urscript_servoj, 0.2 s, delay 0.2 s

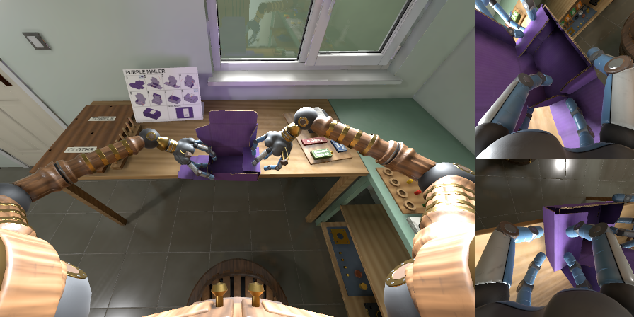R joints 56 70 -95 112 86 -68 9, 614 -109 903, 1 49 -87, 72 60 34, 67, tips 0 -44 179, 44 0 179, 0 43 179, -44 0 179. L joints 66 70 -106 104 115 -46 22, 628 128 885, 7 -80 -59, -100 -6 -3, 161, tips 0 94 181, 20 0 179, -1 -87 182, -59 -7 180. Torso joints 325. Base. Head 0 52. Camera 109 -1 1563, 61 0 -79, 0 -100 0
servoj([0.9829, 1.2248, -1.6641, 1.9519, 1.5056, -1.1941, 0.1618]) # right
rq_move(167) # right
set_thumb([0.000, -0.044, 0.179]) # right
set_index([0.044, 0.000, 0.179]) # right
set_middle([0.000, 0.043, 0.179]) # right
set_ring([-0.044, 0.000, 0.179]) # right
servoj([1.1481, 1.2288, -1.8557, 1.8225, 2.0013, -0.8006, 0.3866]) # left
rq_move(45) # left
set_thumb([0.000, 0.094, 0.181]) # left
set_index([0.020, 0.000, 0.179]) # left
set_middle([-0.001, -0.087, 0.182]) # left
set_ring([-0.059, -0.007, 0.180]) # left
set_torso([0.325])
set_base([0.000, 0.000, 0.0000])
set_head([-0.0013, 0.9065])

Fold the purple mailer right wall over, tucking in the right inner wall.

servoj([0.8033, 1.3251, -1.6835, 1.9521, 1.4081, -1.2937, 0.3838]) # right
rq_move(166) # right
set_ring([-0.043, 0.000, 0.179]) # right
servoj([1.1507, 1.1985, -1.8483, 1.7991, 2.0199, -0.8186, 0.3381]) # left
rq_move(65) # left
set_thumb([0.000, 0.093, 0.182]) # left
set_middle([0.000, -0.079, 0.183]) # left
set_ring([-0.076, -0.014, 0.180]) # left
set_torso([0.324])
set_base([0.000, 0.000, 0.0002])
set_head([-0.0031, 0.9073])
